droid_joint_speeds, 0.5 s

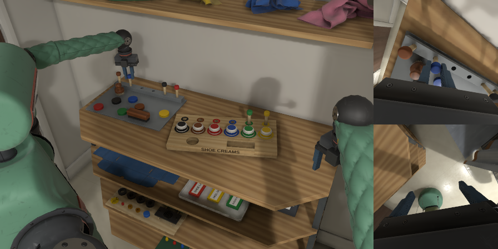R joints 70 48 -52 107 -97 115 -128, 752 -288 1080, 0 0 -100, 0 -100 0, 110. L joints 78 81 -86 72 91 -81 38, 682 885 884, 0 0 -100, 73 -68 0, 24. Torso joints 643. Camera 101 -636 1773, 41 68 -61, 84 -54 -5

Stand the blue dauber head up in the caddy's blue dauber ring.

[0.00, 0.00, 0.00, 0.00, 0.00, 0.00, 0.00, 0.00, 0.04, 0.01, 0.04, 0.02, -0.02, -0.08, 0.01, 0.82, 0.000]
